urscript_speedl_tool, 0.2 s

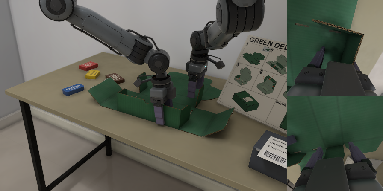R 219 465 971, -1 100 0, 49 0 87, 86. L 87 504 827, 14 99 -10, -48 -2 -88, 65. Base. Camera 522, 1 45 89, 100 -2 0

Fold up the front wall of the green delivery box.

speedl(in_tool([-0.076, -0.028, -0.004, 0.00, 0.00, 0.00]), a=5) # right
rq_move(22) # right
speedl(in_tool([0.000, 0.000, 0.000, 0.00, 0.00, 0.00]), a=5) # left
rq_move(78) # left
set_base([0.000, 0.000, 0.00])
